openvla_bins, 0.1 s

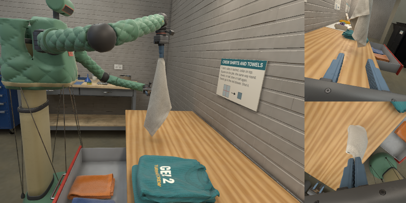R 59 -292 1168, 3 97 26, -52 24 -82, 2. L -21 -71 1740, 17 32 -93, -98 -2 -19, 45. Base. Camera 1387, 7 -97 -24

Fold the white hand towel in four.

128 128 128 128 128 128 0 128 128 128 128 128 128 105 128 128 128
